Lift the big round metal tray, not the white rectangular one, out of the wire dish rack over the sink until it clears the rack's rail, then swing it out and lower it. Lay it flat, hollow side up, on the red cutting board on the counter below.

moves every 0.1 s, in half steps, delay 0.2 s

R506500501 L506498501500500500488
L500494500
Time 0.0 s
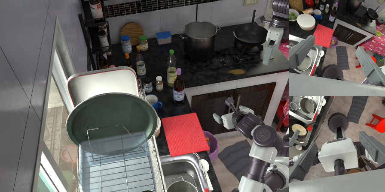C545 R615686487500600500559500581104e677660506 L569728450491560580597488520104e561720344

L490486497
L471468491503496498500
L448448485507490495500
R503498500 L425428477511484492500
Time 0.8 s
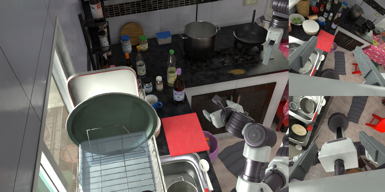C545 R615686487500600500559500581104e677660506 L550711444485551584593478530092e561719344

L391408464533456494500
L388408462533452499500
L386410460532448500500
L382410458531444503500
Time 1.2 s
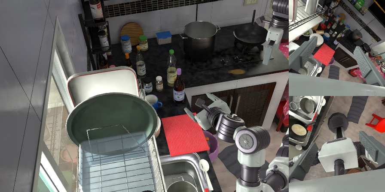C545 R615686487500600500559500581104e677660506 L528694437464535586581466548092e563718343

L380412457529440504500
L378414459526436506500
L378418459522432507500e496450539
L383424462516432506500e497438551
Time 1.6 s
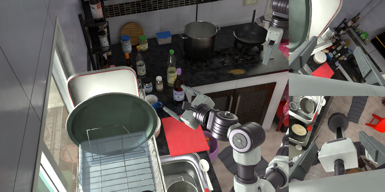C545 R615686487500600500559500581104e677660506 L505678429434520572560456567092e562713347

L389432468513432505500
L407444475507438503500
L427460483503448500500
L453472489501464502500
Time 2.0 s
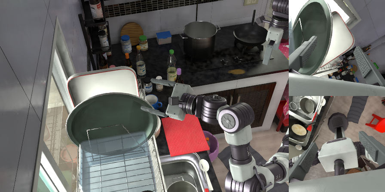C545 R615686487500600500559500581104e677660506 L483666423410514541529451582092e561700358

L474484494501476502500
L491490494
hold
hold
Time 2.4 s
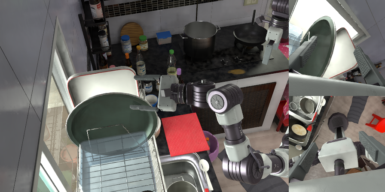C545 R615686487500600500559500581104e677660506 L475663422404514524514451586092e561694366

L506496501
hold
hold
hold
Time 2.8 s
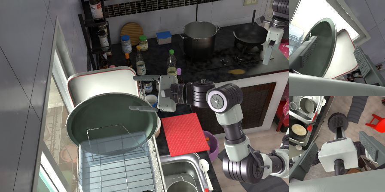C545 R615686487500600500559500581104e677660506 L475663421404514524514451586092e561694366

L507496503
L508496501
L508494501
hold
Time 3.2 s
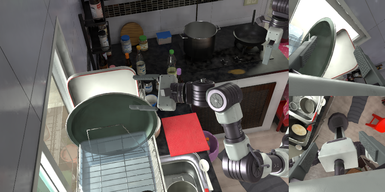C545 R615686487500600500559500581104e677660506 L476663422404514524514451586092e561694367

L507496503
hold
hold
L481512504497498507460
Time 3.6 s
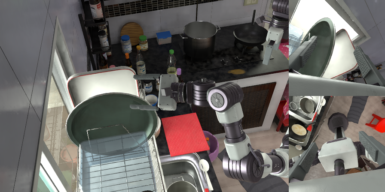C545 R615686487500600500559500581104e677660506 L476662422404514524514451586092e561694367

L457528508495498511460
L439540514496500508460
L438538519498500504460
L451528517501500502460
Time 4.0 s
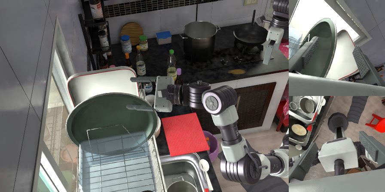C545 R615686487500600500559500581104e677660506 L469667423403510523516453587078e558699366

L470518516501500502460
L491504509501500502460
L503498505498500501460
L508496501498500501460
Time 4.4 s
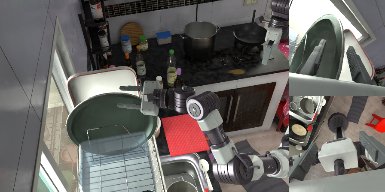C545 R614686487500600500559500581104e677660506 L461671426403510523516453587042e555701368

L506496501500502500467
hold
hold
L503500500
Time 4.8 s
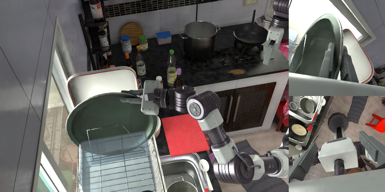C545 R615686487500600500559500581104e677660506 L461671426403510523516453587013e555701368

hold
hold
L506494501500500503500
L511482502499500508500
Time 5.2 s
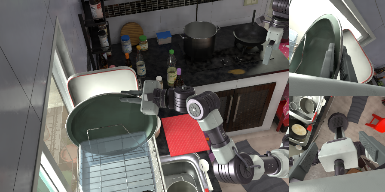C545 R615686487500600500559500581104e677660506 L461671426403510523516453587013e555701368

L521460505497500517500
L532436507495502528500
L547414511495502538500e509502479
L561400513495504545500
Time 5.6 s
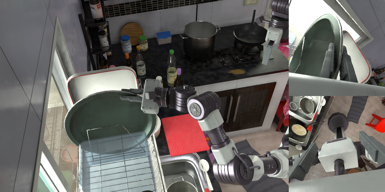C545 R614686487500600500559500581104e677660506 L463666427403502523520456588013e555702367

L575396516495504548500
L585402516493502549500
L594412519492502547500
L604422522492502545500
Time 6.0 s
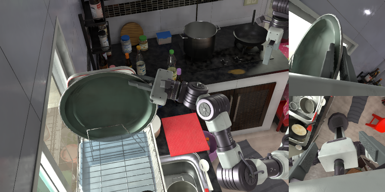C545 R615686487500600500559500581104e677660506 L475648429407475525533468589013e557703362

L609434526493504542500
L610446528490502539500
L597462527490502531500e508500484
L582472526490502524500
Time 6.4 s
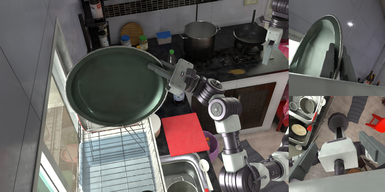C545 R615686487500600500559500581104e677661506 L494635433417452528540483590013e559704358

L554482518494502516500
L534490513495500511500
hold
R503500500 L508496504499500506500
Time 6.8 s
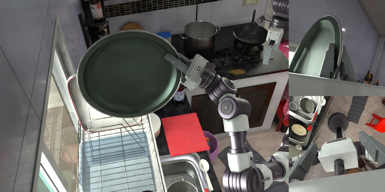C545 R615686487500600500559500581104e677660506 L505632437422445531542491590013e560703357

hold
hold
hold
hold
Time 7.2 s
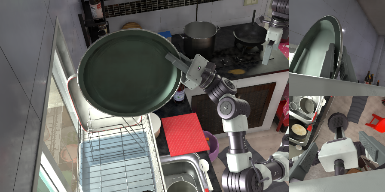C545 R615686487500600500559500581104e677660506 L504632437423444531542492590013e560703357

L511494502
L512494499
L512494499
hold
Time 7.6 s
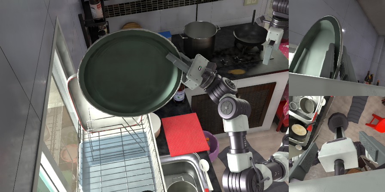C545 R615686487500600500559500581104e677660506 L505632437423444531542492590013e560703357

hold
L510494500499500506500
hold
hold
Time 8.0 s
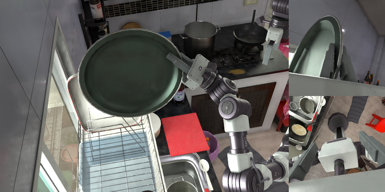C545 R615686487500600500559500581104e677660506 L505632437423444531542492590013e560703357

L516494508496500505500
L533492519494500509500
L564490543487500519500
L596492564478498528500
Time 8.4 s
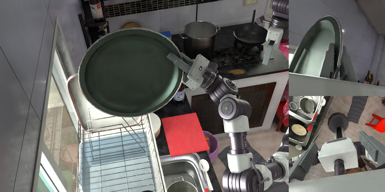C545 R615686487500600500559500581104e677660506 L507632438424443532542495591013e560703357

L622498590471498535500e508472521
L637508604466498539500
L635524615462500539500
L626538620460500538500
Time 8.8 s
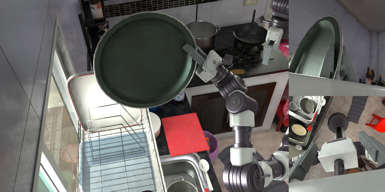C545 R615686487500600500559500581104e677660506 L527632452435435541539518590013e561698360

L611554627460502533500e499464554
L596564630462504529500e499464564
L581576633463508524500e495470572
L570586634462510519500e483486583
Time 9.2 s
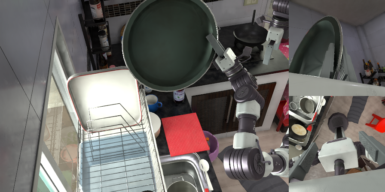C545 R615686487500600500559500581104e677660506 L547642476449435557532547582013e562691370

L560600634463512514500
L550608626465512513500
L540620619467512509500
L534626608467512506500e472520586
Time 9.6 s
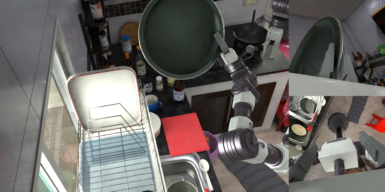C545 R615686487500600500559500581104e677660506 L558660501460447574532568566013e558689385

L531636600470514502500
L532638590470514502500
L532642580471514501500
L534648576471514501500e470556582
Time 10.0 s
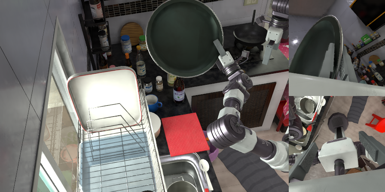C545 R615686487500600500559500581104e677660506 L563686520467463587537580548013e552695401

L536650568473512500500
L537652560474510498500
L537654550474510498500e478580577
L538656544476510497500e479584571
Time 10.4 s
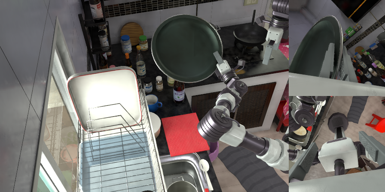C545 R615686487500600500559500581104e677660506 L569716534474480595541586529013e547706417

L534656537477510499500e487588568
L531662534477508499500e490598566
L525664529479506498500e494602561
L520664525479506498500
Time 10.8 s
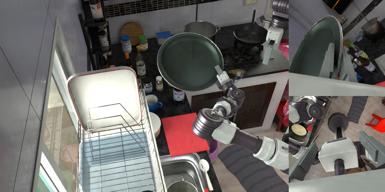C545 R615686487500600500559500581104e677660506 L575746542480496598545588513013e544722430

L514664520480504497500
L510664515482502498500e506606537
L507666507483502497500e512602531
L503664505484502499500e514602524
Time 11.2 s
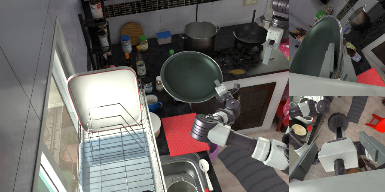C545 R615686487500600500559500581104e677660506 L578778547483511598549587499013e544742438

L503666500484500499500e519602521
L500664497486500500500e524602517
L500662493488498501500e529600514
L500664490488498501500e534600510
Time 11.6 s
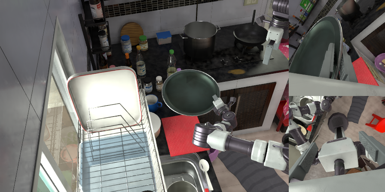C545 R615686487500600500559500581104e677660506 L579810548485521597551585490013e548761442

L502662486488498501500e539600507
L500664483488498501500e546600502
L499656481490498502500e549596500
L501644480490498502500e552590498
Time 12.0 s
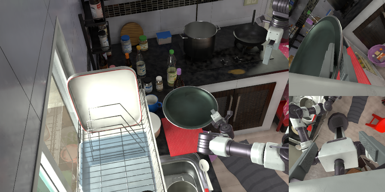C545 R615686487500600500559500581104e677660506 L579842546485529595552584483013e555781444

L502622482492498503500e549576497
L500594483494496502500e542560497
L501562487e530540498
L500536490498498504500
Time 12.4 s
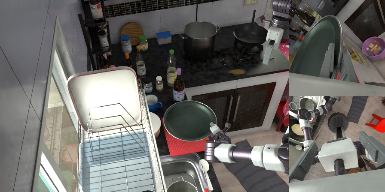C545 R615686487500600500559500581104e677660506 L579866543484534593553582479013e564795443

L501514494
hold
hold
hold
